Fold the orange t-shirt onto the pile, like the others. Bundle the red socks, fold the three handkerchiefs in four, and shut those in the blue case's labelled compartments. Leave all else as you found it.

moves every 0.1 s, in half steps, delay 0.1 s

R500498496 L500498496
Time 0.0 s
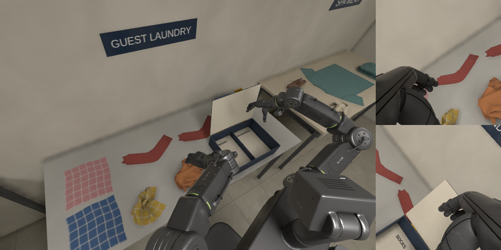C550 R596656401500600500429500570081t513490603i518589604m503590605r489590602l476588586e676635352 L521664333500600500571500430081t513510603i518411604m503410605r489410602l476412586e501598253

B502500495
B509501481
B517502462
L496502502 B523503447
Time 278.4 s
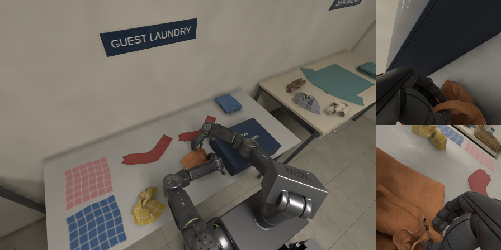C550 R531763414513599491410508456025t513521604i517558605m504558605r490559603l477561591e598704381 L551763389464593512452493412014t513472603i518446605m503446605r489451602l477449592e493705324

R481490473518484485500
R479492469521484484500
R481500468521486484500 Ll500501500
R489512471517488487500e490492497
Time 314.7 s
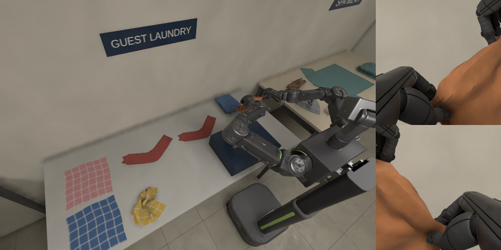C550 R639693482464588530441453566000t514532604i518545606m503544607r490538603l477540592e745668462 L608693466498588547518547414001t514469604i518456606m503456606r490461603l477460592e563652369

hold
hold
hold
hold
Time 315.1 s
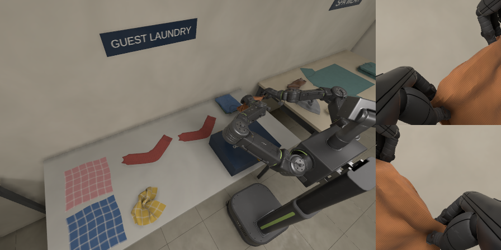C550 R639693482464588530441453566000t514532604i518545606m503544607r490538603l477540592e745668462 L609694466498588547518547413001t514469604i518456606m503456606r490461603l477460592e563652369

hold
hold
hold
hold
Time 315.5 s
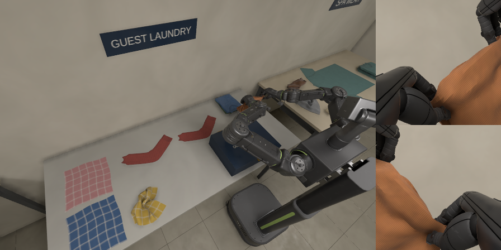C550 R639693482464588530441453566000t514532604i518545606m503544607r490538603l477540592e745668462 L609693466498588547518547413001t514469604i518456606m503456606r490461603l477460592e563652369

hold
hold
hold
hold
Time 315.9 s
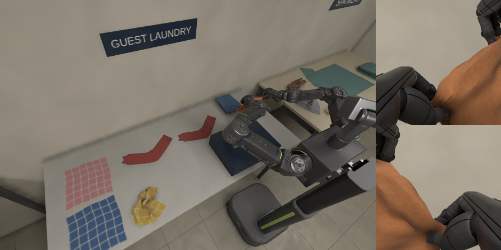C550 R639693482464588530441453566000t514532604i518545606m503544607r490538603l477540592e745668462 L609693466498588547518547413001t514469604i518456606m503456606r490461603l477460592e563652369

hold
hold
B501500500
B508500502
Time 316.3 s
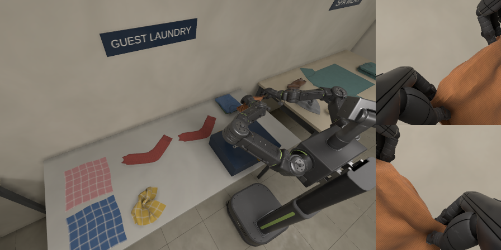C550 R639693482464588530441453566000t514532604i518545606m503544607r490538603l477540592e745668462 L609693466498588547518547413001t514469604i518456606m503456606r490461603l477460592e563652369

B519500504
B531500506
B540500507
B547500508
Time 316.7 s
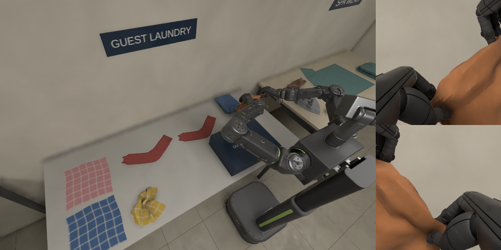C550 R634693489463588530441453565000t514532604i518545606m503544607r490538603l477540592e738668474 L603693472497588547519547414001t514469604i518455606m503456606r490461603l477460592e558652378

B549500509
B548500509
B544500509
B537500507
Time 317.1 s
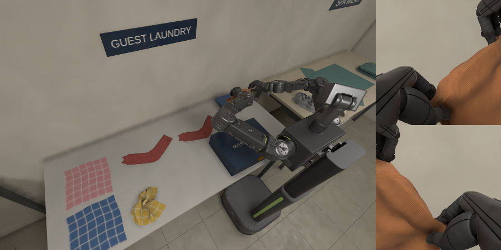C550 R622694505463588529439453564000t514532604i518545606m503544607r490538603l477540592e728668488 L592694488496588547521547414001t514469604i518456606m503456606r490461603l477460592e550652389

B527500505
B515501503
hold
hold
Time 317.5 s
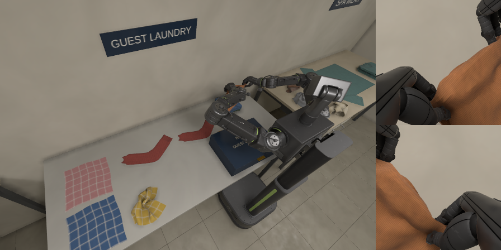C550 R614694514462588528438453563000t514532604i518545606m503544607r490538603l477540592e721668500 L584694497495588547523546414001t514469604i518455606m503456606r490461603l477460592e544652397

hold
hold
hold
hold
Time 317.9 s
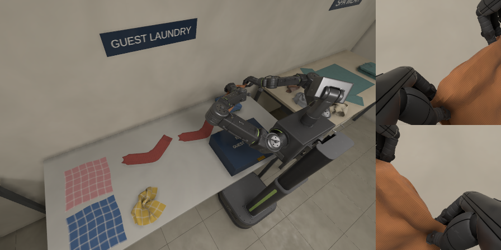C550 R615693513462588529438453563000t514532604i518545606m503544607r490538603l477540592e721668499 L585693495495588547523547415001t514469604i518455606m503456606r490461603l477460592e544652397

hold
hold
hold
R503504511503500502500 L503504511503500502500
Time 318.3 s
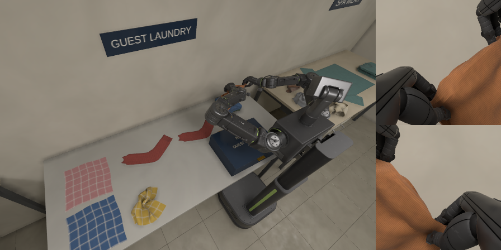C550 R614693513462588528438453563000t514532604i518545606m503544607r490538603l477540592e721668499 L584693496495588547523547415001t514469604i518455606m503456606r490461603l477460592e544652397

R506508526504500505500 L506508526506500501500
R511514541508500509500 L508514542512500503500
R513516549512500511500 L511514548516500505500
R513518554514500512500 L513516554519500507500
